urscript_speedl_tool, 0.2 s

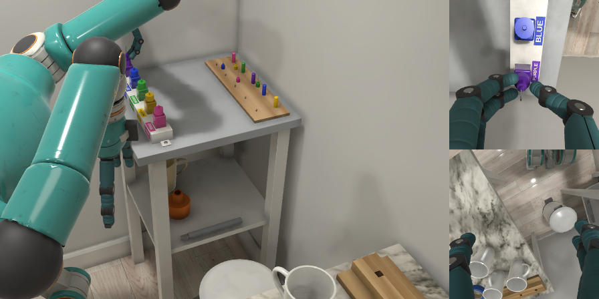R -170 606 691, 0 100 0, 0 0 100, 126, tips 0 -75 146, 12 74 147, -12 74 147. L -275 745 1440, 0 100 -1, -91 0 -41, 14, tips 0 16 145, 12 -16 146, -12 -15 146. Base. Camera 847, 1 60 80, 100 -2 0

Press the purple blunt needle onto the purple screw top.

speedl(in_tool([0.000, 0.000, 0.000, 0.00, 0.00, 0.00]), a=5) # right
rq_move(0) # right
set_thumb([0.000, 0.000, 0.000]) # right
set_index([0.000, 0.000, 0.000]) # right
set_middle([0.000, 0.000, 0.000]) # right
speedl(in_tool([0.000, 0.000, 0.000, 0.00, 0.00, 0.00]), a=5) # left
rq_move(226) # left
set_thumb([0.000, 0.000, 0.000]) # left
set_index([0.000, 0.007, 0.000]) # left
set_middle([0.000, 0.007, 0.000]) # left
set_base([0.000, 0.000, 0.00])
